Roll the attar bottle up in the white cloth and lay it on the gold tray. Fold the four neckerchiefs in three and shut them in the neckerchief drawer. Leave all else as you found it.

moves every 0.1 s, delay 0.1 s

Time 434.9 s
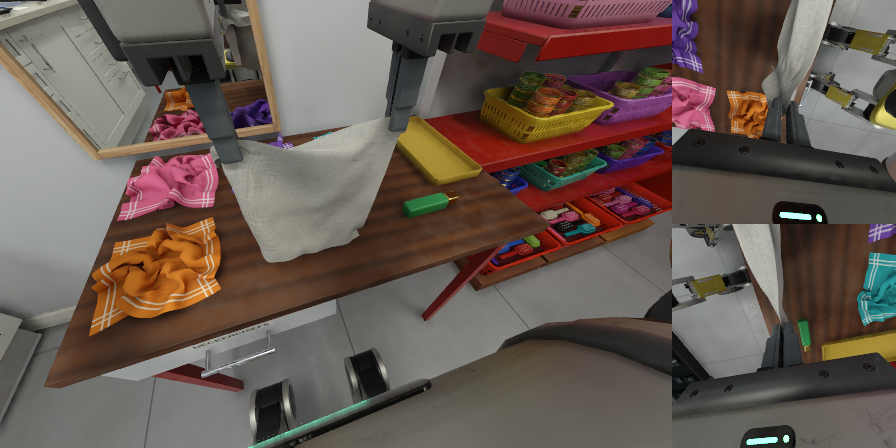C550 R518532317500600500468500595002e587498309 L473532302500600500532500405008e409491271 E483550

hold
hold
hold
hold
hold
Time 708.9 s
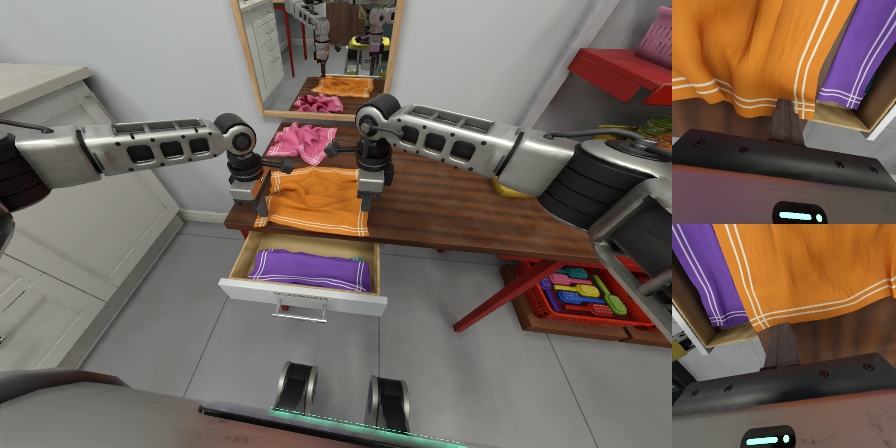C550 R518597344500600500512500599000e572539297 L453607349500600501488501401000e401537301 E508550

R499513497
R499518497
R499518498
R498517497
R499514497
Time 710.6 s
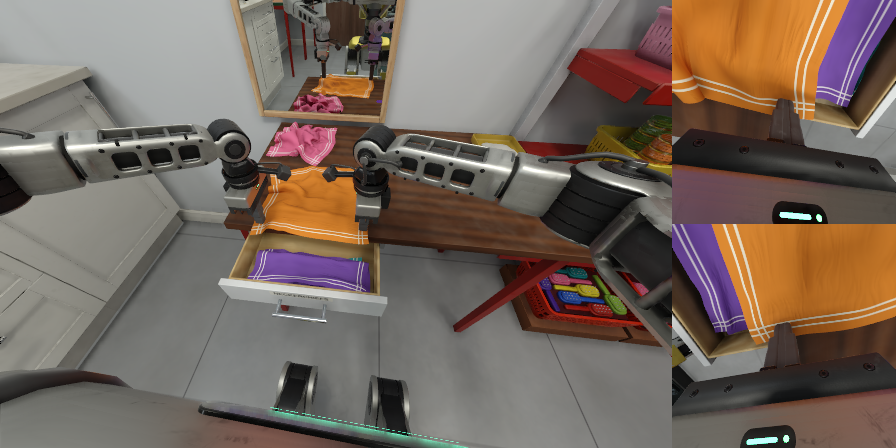C550 R517606336500600500511500599000e576544295 L452606342500600500488500401000e397536298 E508550

R500479496 L500479497e497487499
R500481495 L500481496e495489497
R499487492502500500511 L499487492502500500511
R498492485507500499500 L497493486506500500500
R497495477511500498520 L497495480511500499509
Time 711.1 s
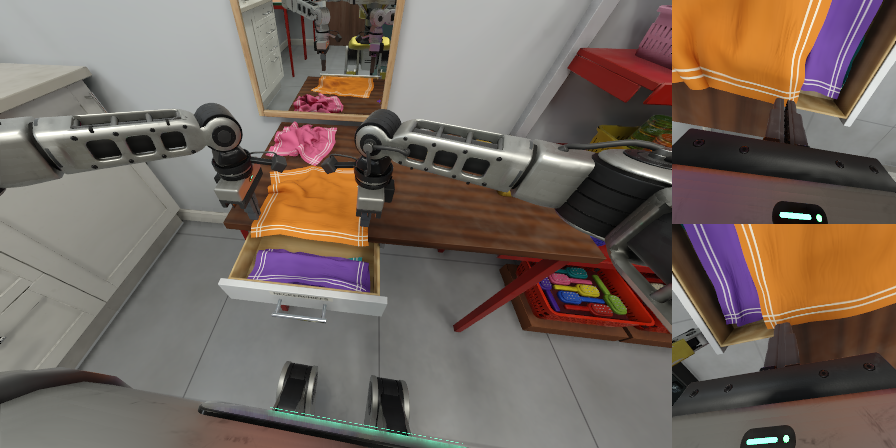C550 R516598333500600503511497599011e580540295 L452598339500600503488503401011e393532295 E508550

R497498474512500498500 L497498477513500498500
R497499477512500499500 L498499479512500498500
R499499487 L499499488507500499500
R499500496502500500500 L499500496
L500501500
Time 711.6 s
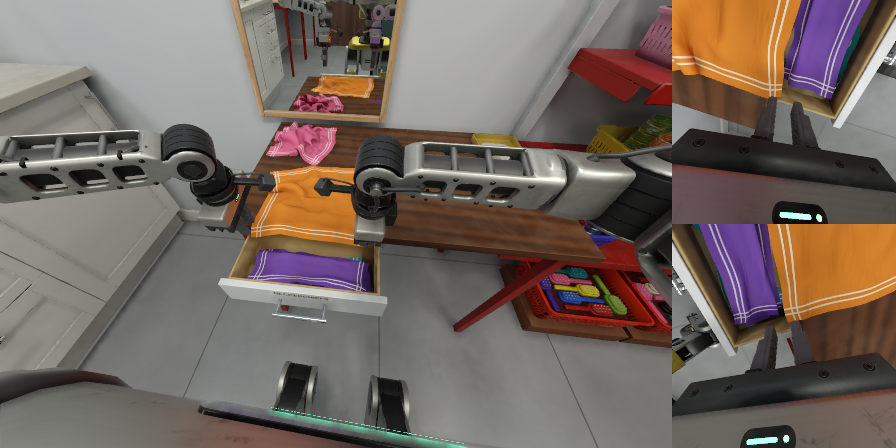C550 R515597323502598520511479597020e584540293 L450597330502598521489521403020e386532286 E508550

R500501500
R500500500500500500500
hold
R500501497503500499508 L499501498503500500508
R499502493508500499500 L497502494509500499500
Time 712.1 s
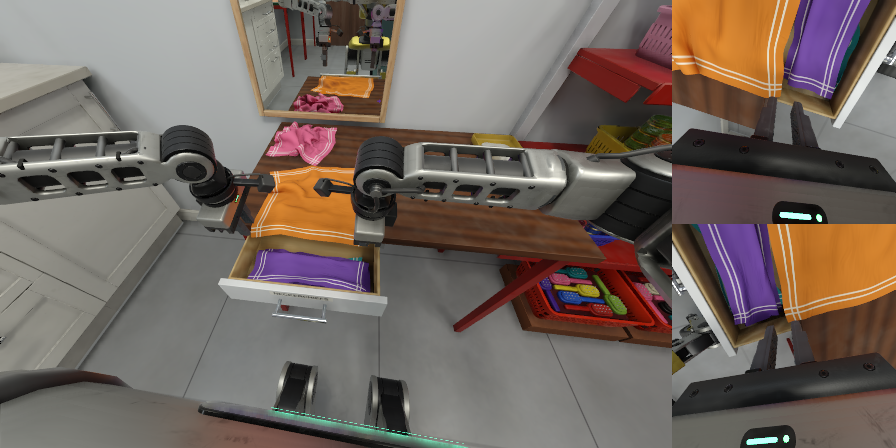C550 R515597323502598521511479597020e584540293 L450597330502598521489521403020e386532286 E508550

R498502490513500498516 L496503490514500498510
R498503489516500498500 L495503489516500498500
R499504491518500498505 L497504491517500498506
R499505495518500498500 L498505495517500498500
R499506499517500498504 L500506499517500498504
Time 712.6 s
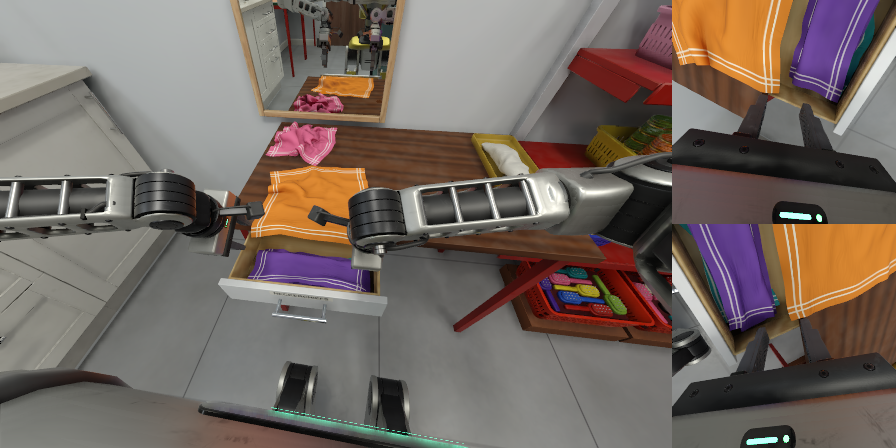C550 R515599318505588546510453588043e584541293 L449599326506589546490546412043e380534277 E508550

R500508501517500498500 L500507502518500498500
R501508503518500498504 L500507504518500498503
R500508504518500498500e486503504 L500508504518500498500
R500508504516500498500e483497506 L501508505517500498500
R500507505514500499500e483493507 L501507506515500499500
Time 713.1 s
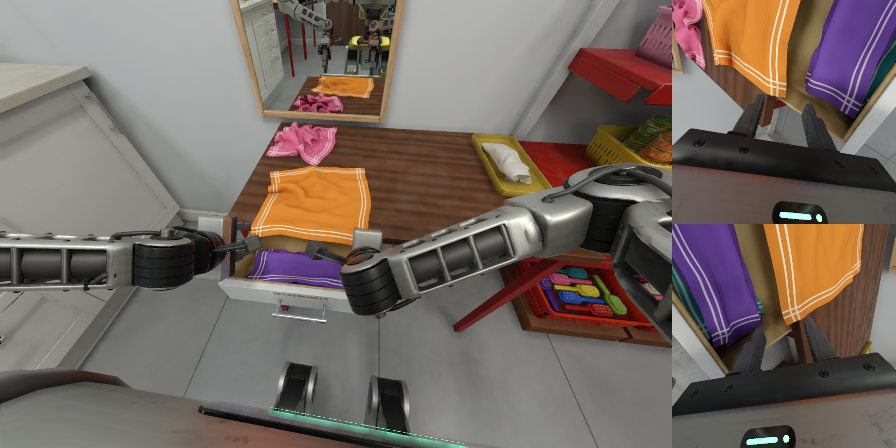C550 R514603319508569572508428569051e578545294 L449603327508569571492572431050e378539272 E508550

R500506507512500499500e483494506 L501506507512500499500
R501505509509500499500e485493505 L501504509510501499500
R502504513507500499500e488489505 L501504513507500499500
R503503517506500499500e489489504 L502503517506500500500
R502503518504500499500e490490503 L503502518505500500500
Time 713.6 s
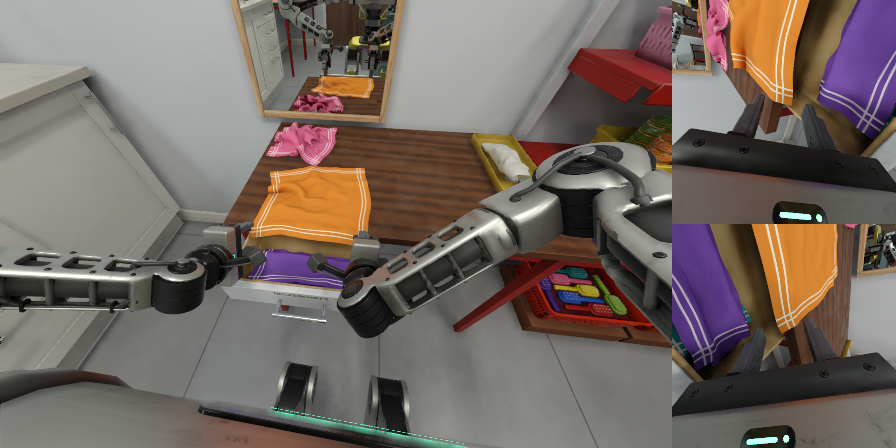C550 R515606324509554584506416554051e570541297 L449606332510555583494584446050e380544274 E508550

R502503516503500500500e491489503 L502502517504500500500
R501502511503500500500e493493502 L501502512503500499500
R501501506e497497501
R500500501
L500500500
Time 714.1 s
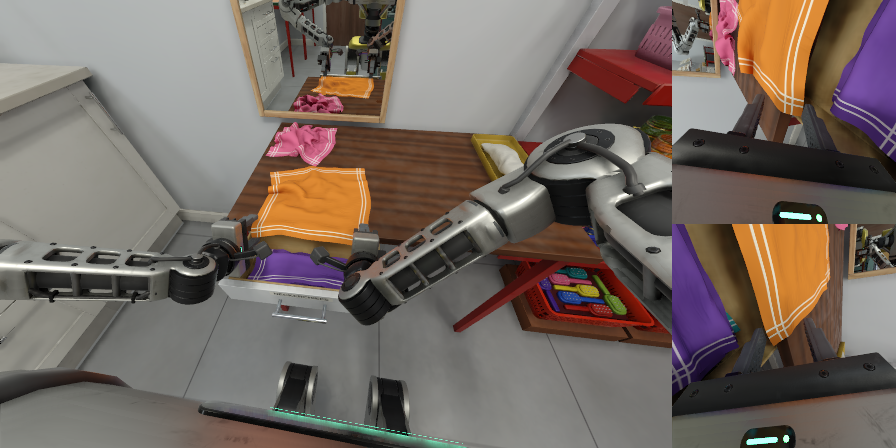C550 R516607330510550586506413549051e566537299 L450607338510550586495587450050e382546277 E508550

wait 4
R500500499
hold
hold
hold
R500500500500500500488 L500500500500500500489
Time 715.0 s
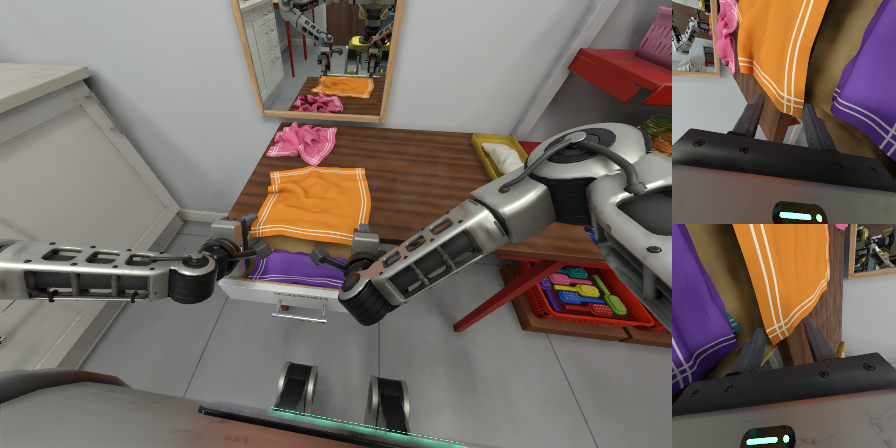C550 R516607330510550586506413549051e566537299 L450607338510550586495587450050e382546277 E508550

hold
hold
hold
R500500500500500500487 L500500500500500500487
hold
